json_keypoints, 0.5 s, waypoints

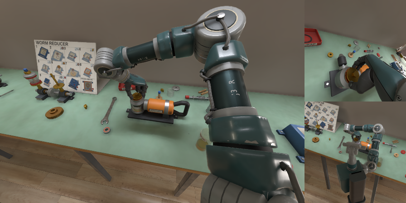R 538 -191 991, 0 0 -100, 15 -99 0, 42, tips 13 18 124, 25 74 125, 6 76 125, -10 42 57, -22 41 51. Base. Head -30 42. Camera 125 -43 1336, 64 -37 -67, -50 -87 0
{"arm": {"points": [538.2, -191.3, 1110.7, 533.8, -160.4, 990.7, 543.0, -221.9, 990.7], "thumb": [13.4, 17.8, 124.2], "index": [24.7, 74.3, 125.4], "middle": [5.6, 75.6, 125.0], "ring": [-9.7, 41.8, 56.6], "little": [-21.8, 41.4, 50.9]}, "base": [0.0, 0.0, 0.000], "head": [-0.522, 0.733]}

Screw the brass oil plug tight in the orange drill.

{"arm": {"points": [538.4, -191.7, 1105.6, 556.0, -176.2, 985.6, 521.2, -208.4, 985.7], "thumb": [20.5, 60.9, 108.2], "index": [21.7, 52.5, 119.5], "middle": [5.3, 53.7, 117.0], "ring": [-10.6, 42.6, 55.8], "little": [-21.5, 41.5, 50.7]}, "head": [-0.521, 0.733]}
